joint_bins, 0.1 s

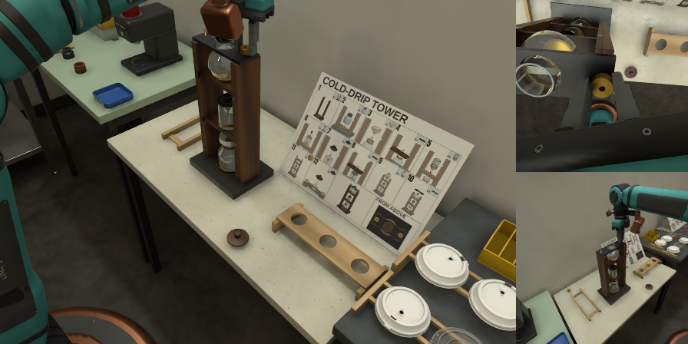R joints 14 5 80 0 96 166, 680 -153 401, 0 0 -100, 1 -100 0, 25. Base. Camera -48 -600 804, 65 37 -67, 50 -87 0

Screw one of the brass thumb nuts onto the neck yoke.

128 128 128 128 128 86 92 128 128 128
